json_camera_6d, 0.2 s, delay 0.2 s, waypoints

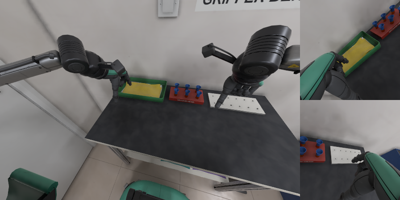R 280 -11 372, 5 68 73, 76 -50 42, 72, tips 15 -13 123, 15 105 123, 6 44 74, -10 40 66, -21 39 60. L -114 -38 432, 5 68 73, -36 69 -63, 71, tips 15 12 123, 15 -104 124, 6 -43 74, -10 -40 66, -21 -39 60. Base. Head 14 35. Camera 446, -5 -68 -73
{"right": {"position": [0.280, -0.011, 0.372], "rotation": [-0.648, -0.532, 0.545, 0.760, -0.499, 0.417], "gripper": 0.072, "thumb": [0.015, -0.013, 0.123], "index": [0.015, 0.105, 0.123], "middle": [0.006, 0.044, 0.074], "ring": [-0.010, 0.040, 0.066], "little": [-0.021, 0.039, 0.060]}, "left": {"position": [-0.114, -0.038, 0.432], "rotation": [0.933, 0.231, -0.277, -0.358, 0.691, -0.628], "gripper": 0.071, "thumb": [0.015, 0.012, 0.123], "index": [0.015, -0.104, 0.124], "middle": [0.006, -0.043, 0.074], "ring": [-0.010, -0.040, 0.066], "little": [-0.021, -0.039, 0.060]}, "base": [0.000, 0.000, 0.000], "head": [0.248, 0.619]}

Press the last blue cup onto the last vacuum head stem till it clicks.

{"right": {"position": [0.283, 0.005, 0.355], "rotation": [-0.647, -0.530, 0.549, 0.761, -0.495, 0.418], "gripper": 0.072, "thumb": [0.015, -0.013, 0.123], "index": [0.015, 0.106, 0.124], "middle": [0.006, 0.044, 0.074], "ring": [-0.010, 0.040, 0.065], "little": [-0.021, 0.039, 0.060]}, "left": {"position": [-0.117, -0.039, 0.425], "rotation": [0.933, 0.231, -0.276, -0.357, 0.688, -0.632], "gripper": 0.070, "thumb": [0.015, 0.012, 0.123], "index": [0.015, -0.106, 0.124], "middle": [0.006, -0.043, 0.074], "ring": [-0.010, -0.040, 0.065], "little": [-0.021, -0.039, 0.060]}, "base": [0.000, 0.000, 0.000], "head": [0.248, 0.619]}
